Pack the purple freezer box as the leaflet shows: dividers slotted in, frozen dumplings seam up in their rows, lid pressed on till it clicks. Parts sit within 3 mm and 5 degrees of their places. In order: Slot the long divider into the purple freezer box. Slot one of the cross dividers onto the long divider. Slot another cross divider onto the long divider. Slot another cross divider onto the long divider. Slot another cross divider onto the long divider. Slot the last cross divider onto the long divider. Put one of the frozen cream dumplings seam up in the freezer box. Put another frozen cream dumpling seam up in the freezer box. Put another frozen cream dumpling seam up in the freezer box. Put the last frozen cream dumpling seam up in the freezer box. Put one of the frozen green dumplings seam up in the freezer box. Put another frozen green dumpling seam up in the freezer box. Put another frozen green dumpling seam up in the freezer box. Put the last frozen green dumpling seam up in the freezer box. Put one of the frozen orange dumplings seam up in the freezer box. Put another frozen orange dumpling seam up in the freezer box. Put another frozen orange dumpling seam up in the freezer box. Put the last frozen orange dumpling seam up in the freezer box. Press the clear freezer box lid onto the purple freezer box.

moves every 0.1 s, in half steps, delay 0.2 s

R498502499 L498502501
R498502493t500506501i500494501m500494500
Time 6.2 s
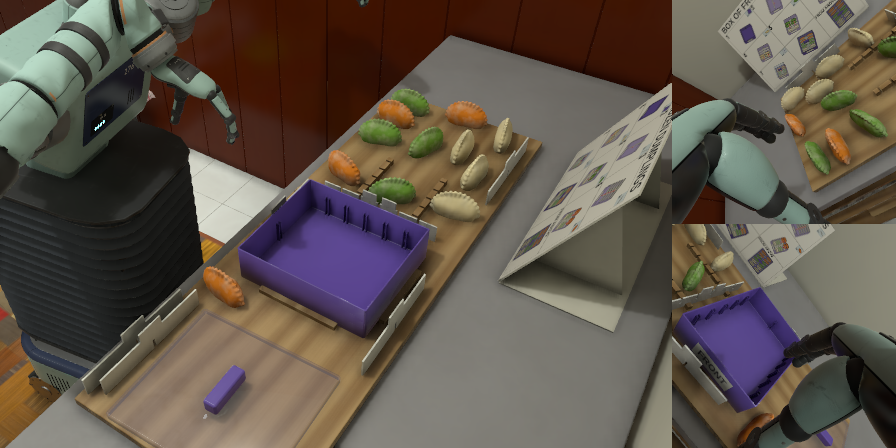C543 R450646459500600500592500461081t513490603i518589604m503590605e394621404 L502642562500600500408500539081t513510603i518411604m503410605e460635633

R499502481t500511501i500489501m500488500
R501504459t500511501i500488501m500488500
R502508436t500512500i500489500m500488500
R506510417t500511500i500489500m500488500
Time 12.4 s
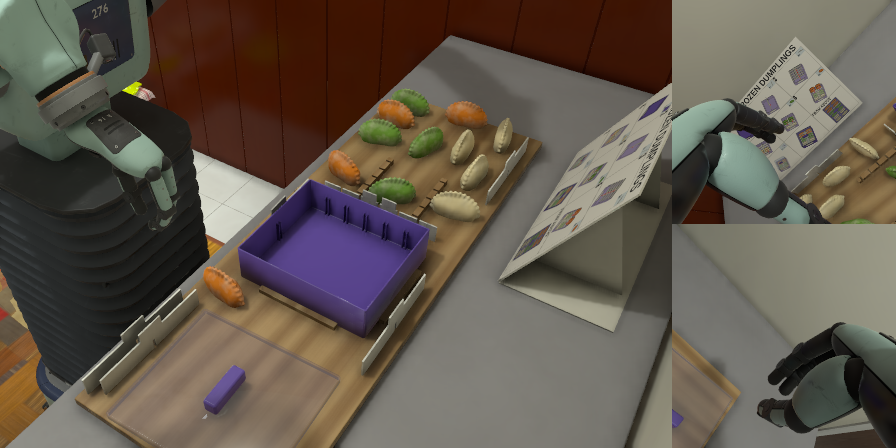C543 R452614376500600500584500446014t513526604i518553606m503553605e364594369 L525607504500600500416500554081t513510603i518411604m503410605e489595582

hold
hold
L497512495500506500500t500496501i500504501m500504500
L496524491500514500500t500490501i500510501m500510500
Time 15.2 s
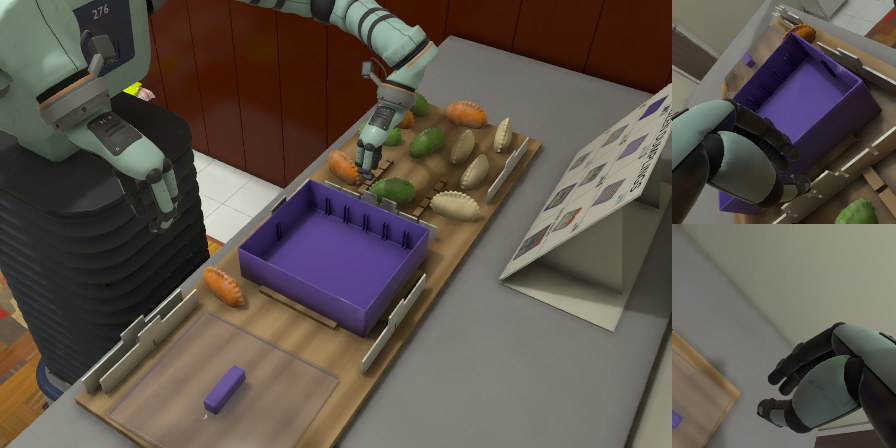C543 R452614376500600500584500446014t513526604i518553606m503553605e364594369 L515682476500600500554500584014t512474605i518447605m504447605e497644559

hold
hold
L502516501
L504532501
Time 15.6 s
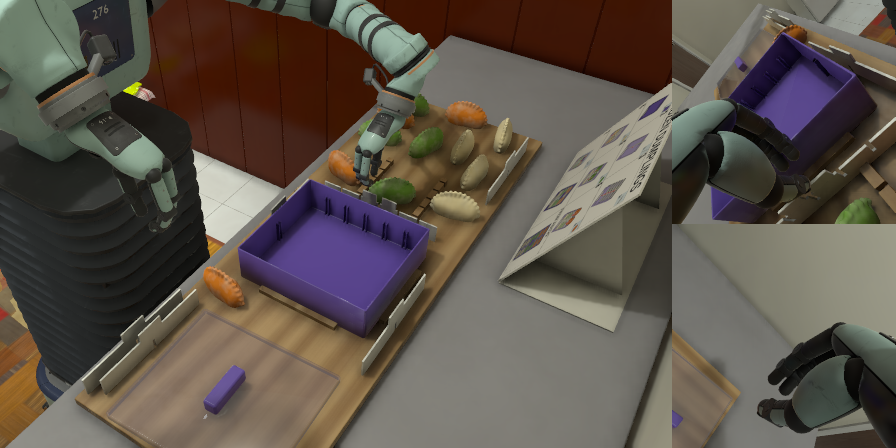C543 R452614376500600500584500446014t513526604i518553606m503553605e364594369 L515683476500600500554500584014t512474605i518447605m504447605e497644559

L502538501
L500536500t500497500i500502500m500503500
L498528501t500494500i500504500m500505500
L498522501i500504500m500505500
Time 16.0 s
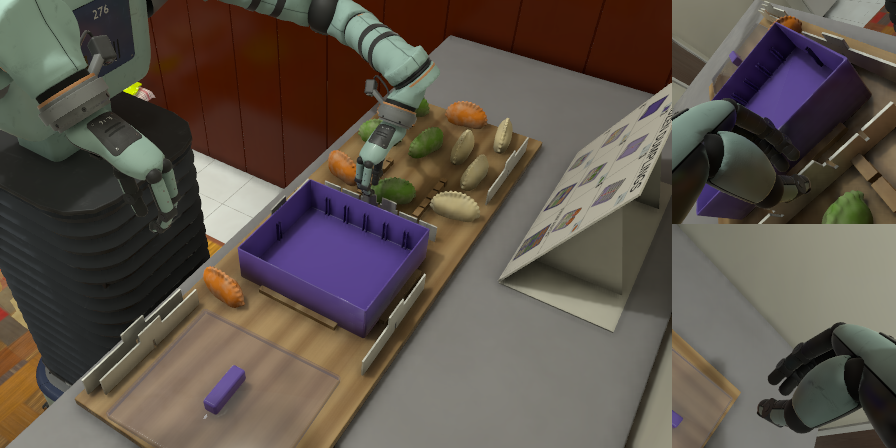C543 R452614376500600500584500446014t513526604i518553606m503553605e364594369 L516691476500600500554500584012t512473605i518448605m504449605e496648557

Lt500495500i500505500m500505500
Lt500495500i500505500m500505500
Lt500495500i500505500m500505500
Lt500499500i500505500m500501500
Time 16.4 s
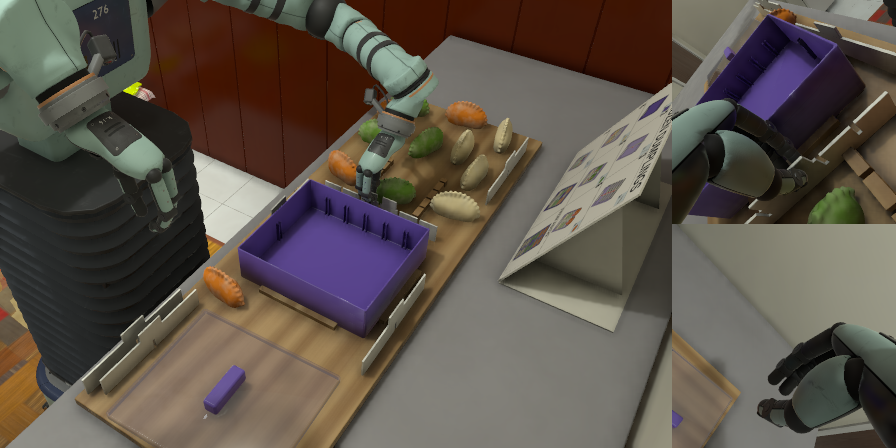C543 R452614376500600500584500446014t513526604i518553606m503553605e364594369 L516693476500600500554500584001t512467605i518453605m503454606e495649557

Lt501496498i500501499m500502498
L499490502t501494498i500502499
L499476502t501492498i500502499m500503499
L498450501
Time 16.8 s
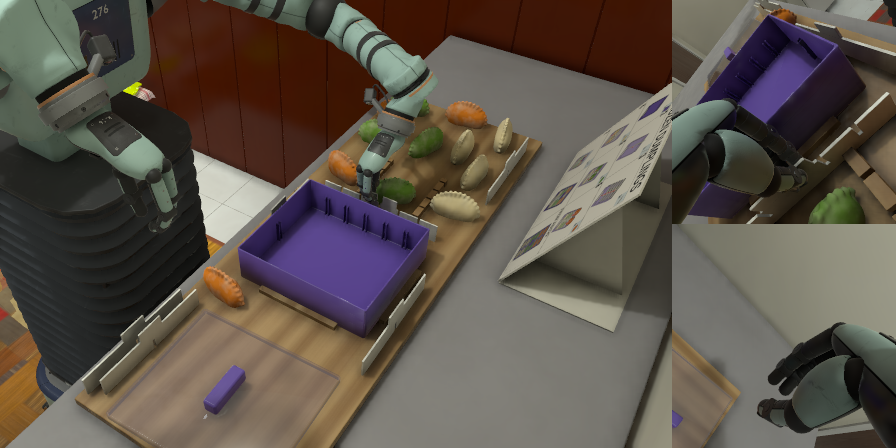C543 R452614376500600500584500446014t513526604i518553606m503553605e364594369 L516692476500600500554500584000t513467605i518455605m503455605e495649557

L496428499t500494498i499504499
L492420492
L485428479
L469452454502500499500
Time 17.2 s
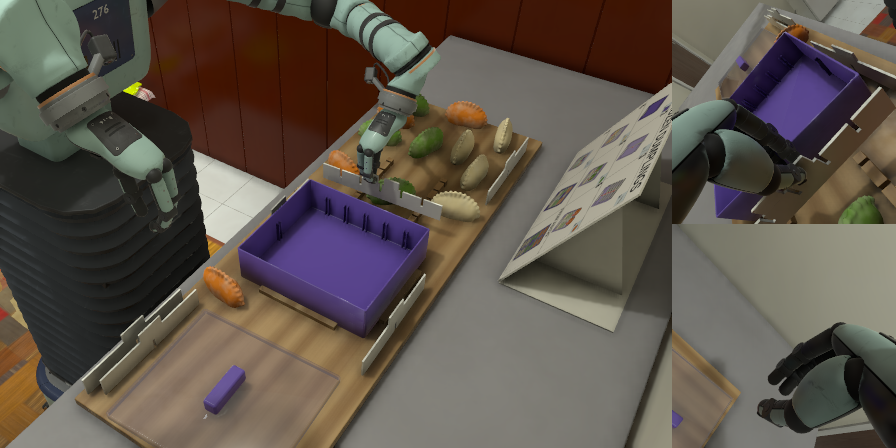C543 R452614376500600500584500446014t513526604i518553606m503553605e364594369 L515677476500600500554500584000t513466605i518454606m503455606e498641558

L456476432
L447492420502500499500
L442500414502500499500
L444504421502500499500
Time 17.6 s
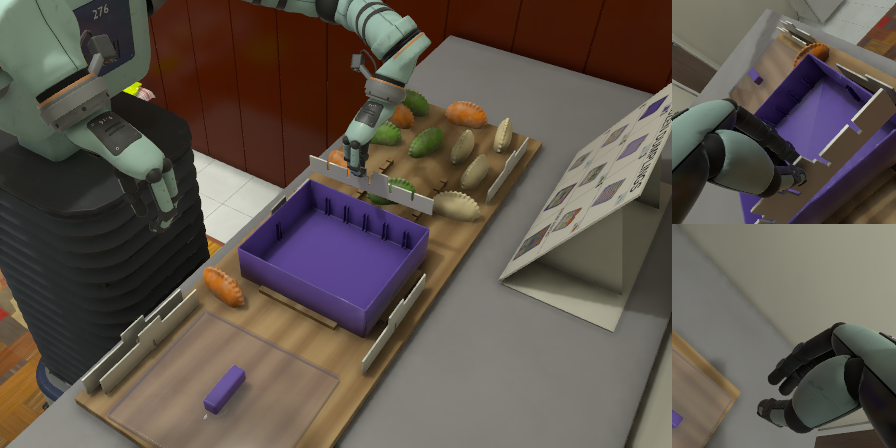C543 R452614376500600500584500446014t513526604i518553606m503553605e364594369 L507671462501600502554497584000t513467605i517454606m503455606e501638548

L454506432
L465506451501500498500
L479504472
L490502489
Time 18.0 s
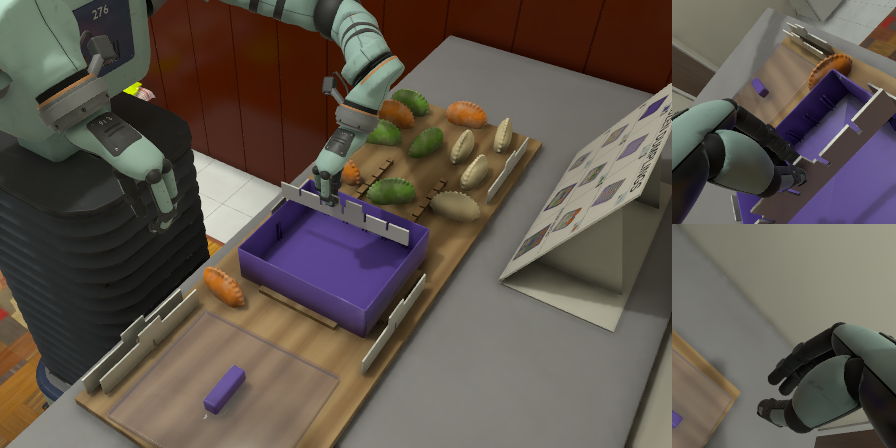C543 R452614376500600500584500446014t513526604i518553606m503553605e364594369 L497671447502600505554495584000t513467605i517455606m503455606e501639534

L496502499
hold
hold
hold
hold
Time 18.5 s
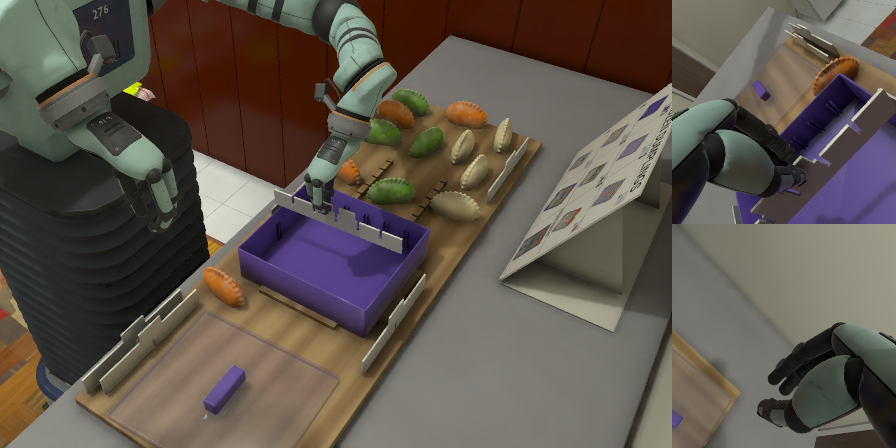C543 R452614376500600500584500446014t513526604i518553606m503553605e364594369 L496672445503600504554495584000t513467605i517455606m503455606e501639533

hold
L499502504
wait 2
L498502501
hold
L499502502498502501500
L501502502491504502500
L501502504486506505500e493524511
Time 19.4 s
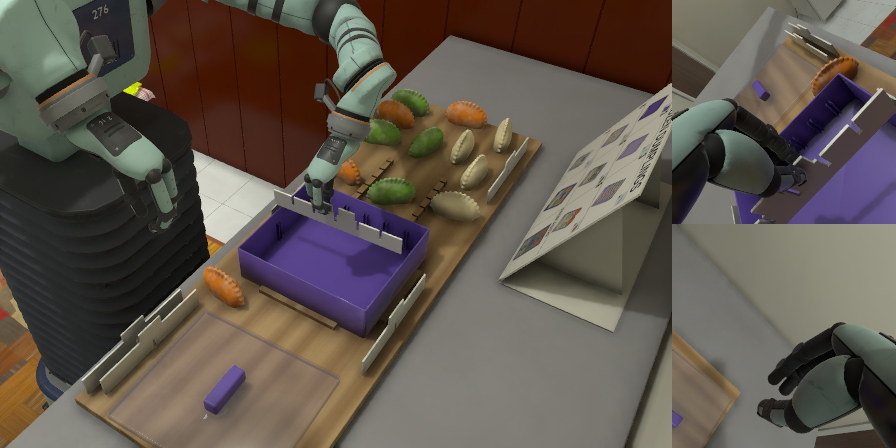C543 R452614376500600500584500446014t513526604i518553606m503553605e364594369 L495672445502600504554495584000t513467605i517455606m503455606e500639533

L501500504486508507500
L499510504488506505500
L498526501
L498534501
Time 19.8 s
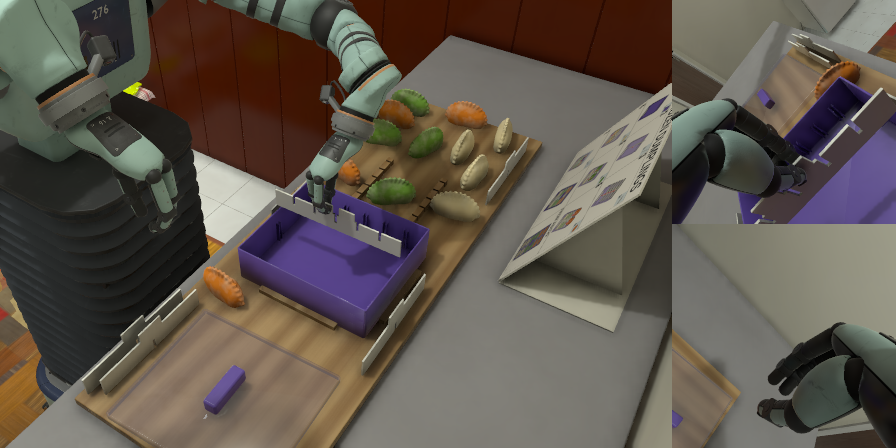C543 R452614376500600500584500446014t513526604i518553606m503553605e364594369 L496673446498600494559506581000t513467605i517455606m503455606e499644535

L499532502
L499526502
L498524501
L498522501
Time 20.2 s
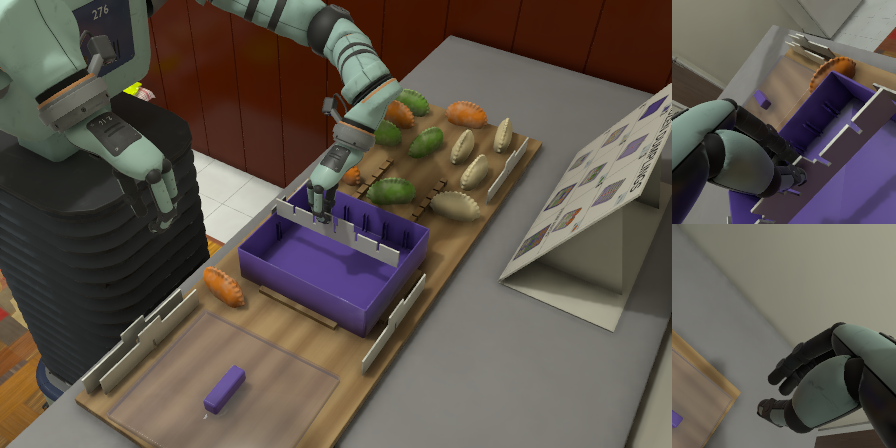C543 R452614376500600500584500446014t513526604i518553606m503553605e364594369 L496679446498600494559506581000t513467605i517455606m503455606e497648536

L499518502
L499512502
L499510502
hold
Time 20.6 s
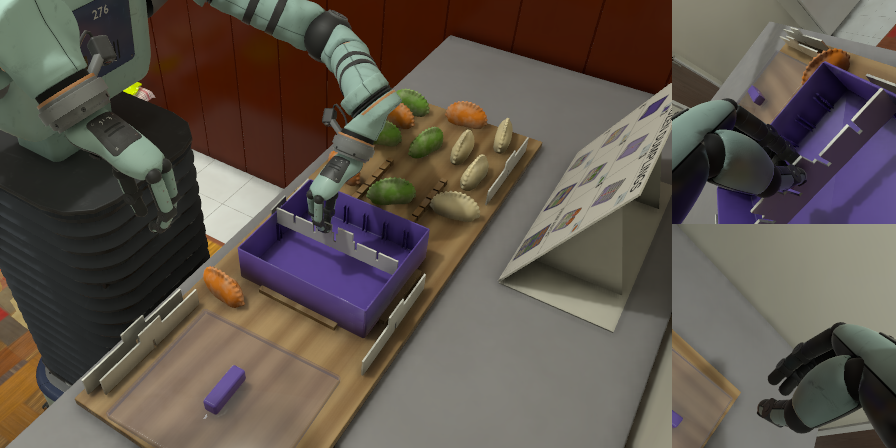C543 R452614376500600500584500446014t513526604i518553606m503553605e364594369 L496683446498600494559506581000t513467605i517455606m503455606e496650536

L498504501
hold
hold
hold
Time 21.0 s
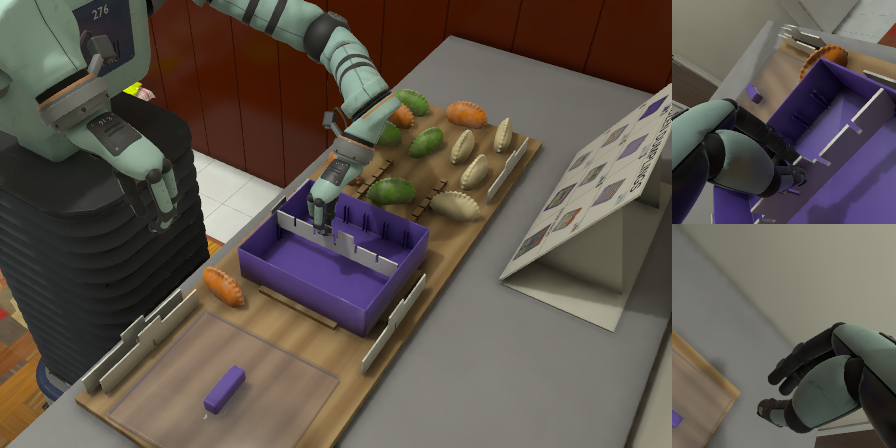C543 R452614376500600500584500446014t513526604i518553606m503553605e364594369 L496684446498600494559506581000t512467605i517455606m503455606e496651536

L499510502
L499520502
L498524501
L498522499
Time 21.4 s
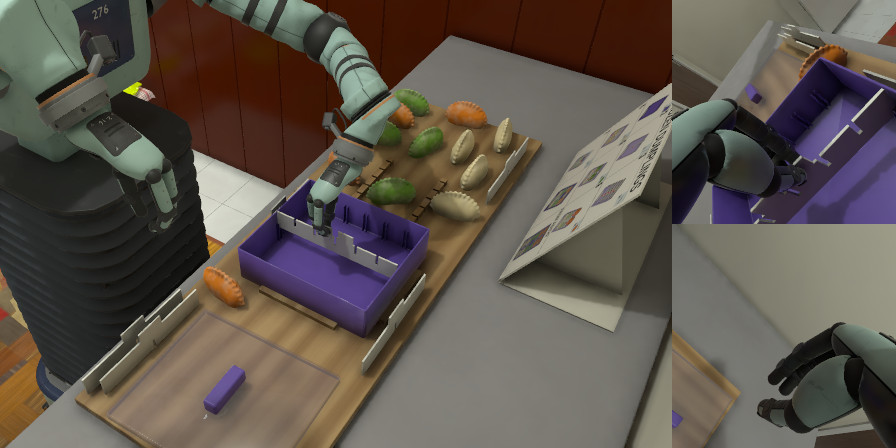C543 R452614376500600500584500446014t513526604i518553606m503553605e364594369 L496685446498600494559506581000t512467605i517455606m503455606e496652536

L499520502
L499516502
L499514502
L499512502t499496499i500503499
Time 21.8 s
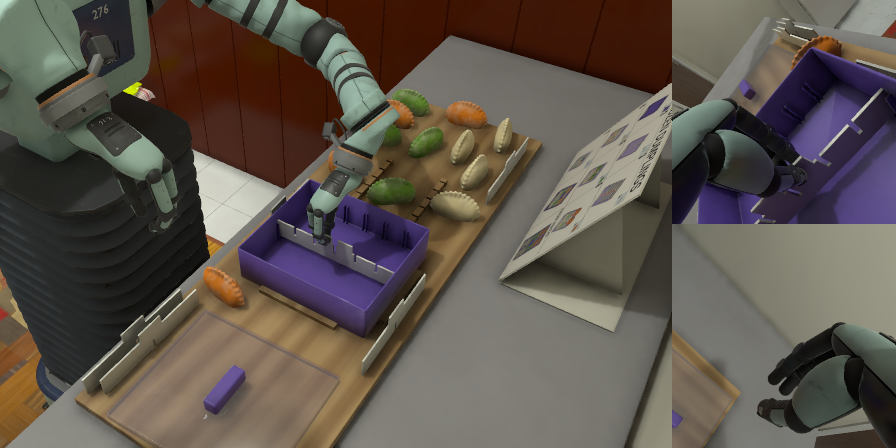C543 R452614376500600500584500446014t513526604i518553606m503553605e364594369 L496690446498600494559506581000t512467605i517455606m503455606e494654536

L498508501t500499500i500501500m500501500
L498504501t500501500i500499500m500499500
Lt500501500i500498500m500498500
Lt500502500i500498500m500498500
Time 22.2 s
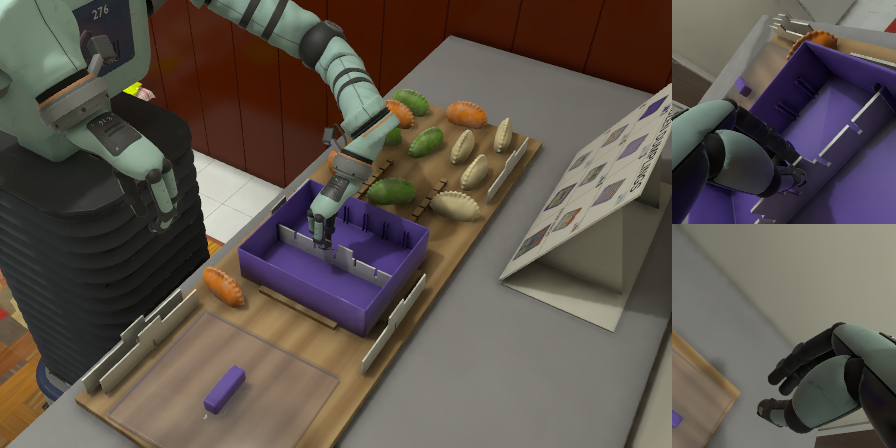C543 R452614376500600500584500446014t513526604i518553606m503553605e364594369 L495692446498600494559506581001t512468605i518454606m503455606e494654536

Lt500502500i500497500m500497500
Lt500505500i500495500m500494500
Lt500505499i500495499
Lm500496499
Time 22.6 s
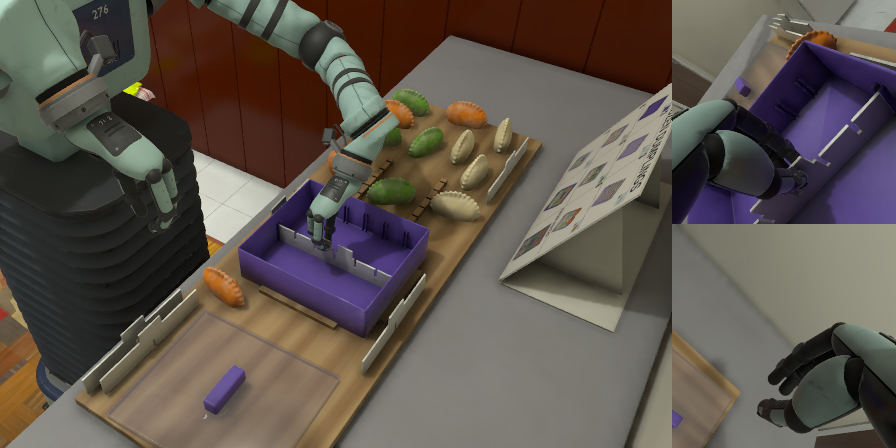C543 R452614376500600500584500446014t513526604i518553606m503553605e364594369 L496692446498600494559506581007t512470605i517451606m503451606e494655536

Li500498500
R501504504 L499498502t501501500
R509510506 L499488502502500499500
R520520511 L505474503506498500500
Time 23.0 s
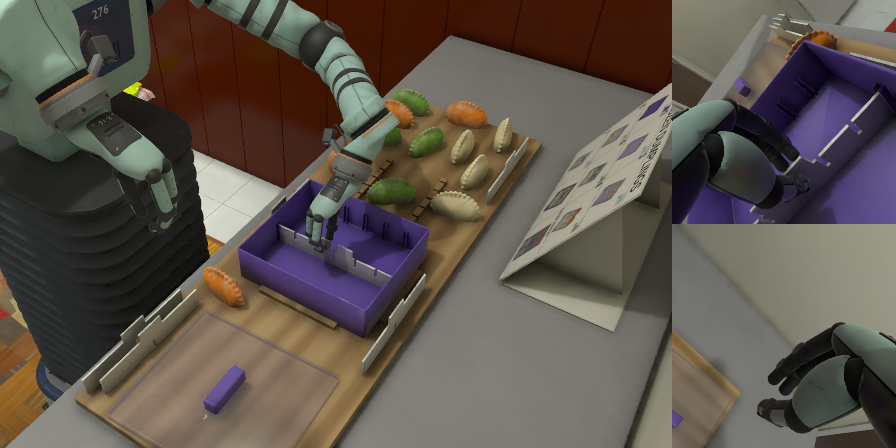C543 R452614376500600500584500446014t513526604i518553606m503553605e364594369 L495692446498600494559506581014t512474604i518447605m503447605e494654536

R536538520501500502500 L518460511509490498500
R551552526 L531456523509482498500
R562562533501500502500 L548472536504474499500
R567566536501500502500 L562488546502466501500
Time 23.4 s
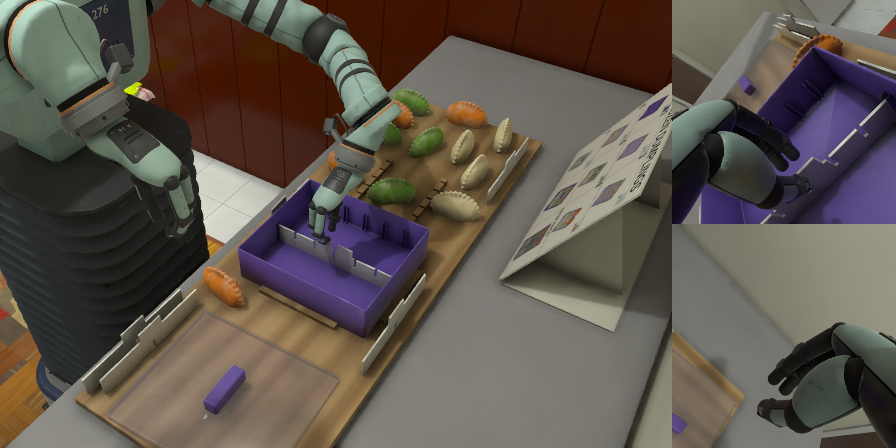C543 R458620379499600501584502446014t513526604i518553606m503553605e373598368 L498685447500600498554501584015t513474604i518447606m503447605e497648537

R569568537501500502500 L568496549500464500500
R569568537 L568500549501464498500
R569570537502498501500 L566502547501464498500
R569570535501498502500 L566502547500464500500
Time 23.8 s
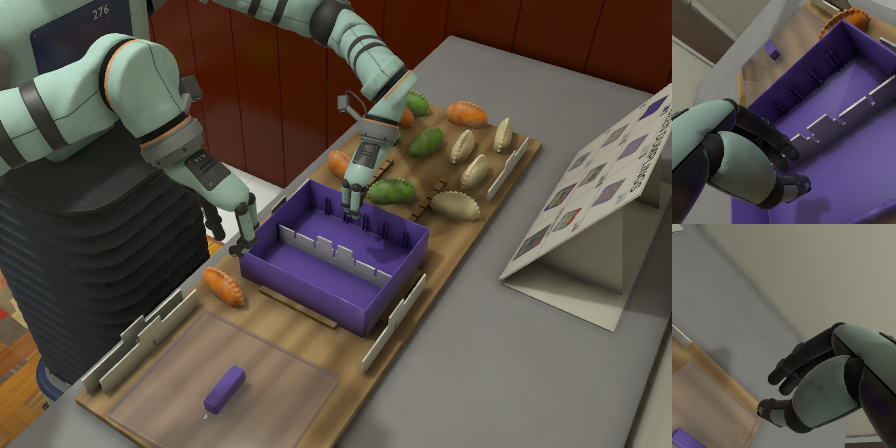C543 R475636387496600502584505446014t513526604i518553606m503553605e389605370 L514682458500600500528500596015t513474604i518447606m503447605e498645547

R569570535501500502500 L566502547500464500500
R569570535502500501500 L568502549500464500500
R569570535502500501500 L566500548500464500500
R569568535502500501500 L566500547501464498500
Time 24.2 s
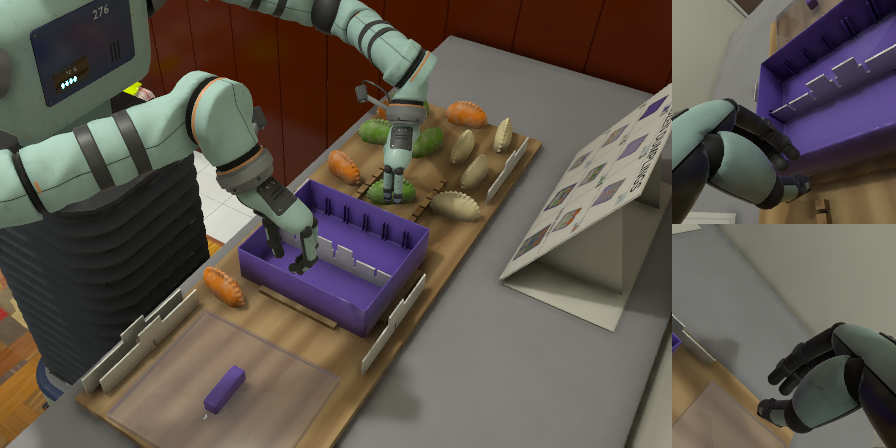C543 R491652394493600504584508446014t513526604i518553606m503553605e405613377 L529682468499600500501500600015t513474604i518447606m503447605e498643556

R567570534 L566502547501464498500
R567570534500500500500 L566502547501464498500
R569568535502500501500 L566500547501464498500
R568566533502500501500 L564500546500464500500
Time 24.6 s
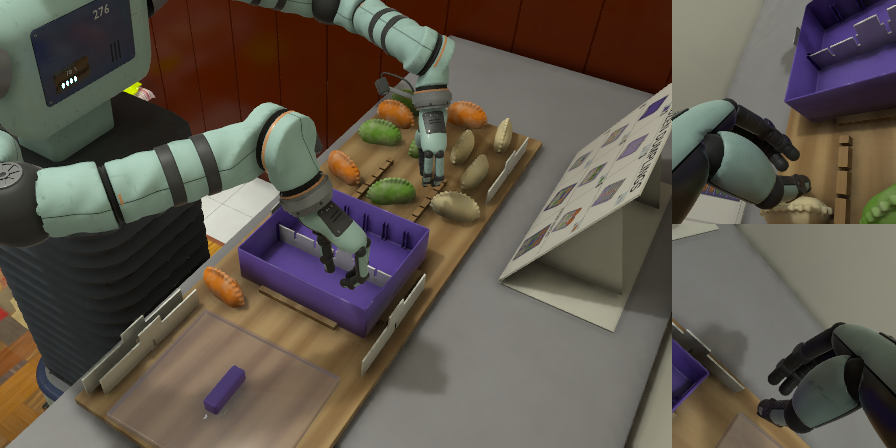C543 R505665401491599505584510447014t513526604i518553606m503553605e419622389 L543682477500600500477500597015t513474604i518447606m503447605e498641560

R563562529500500500500 L565500544500464500500
R551552526500500500500 L566500547501464498500
R533536517 L566498547501464498500
R518522509 L564500546501462498500
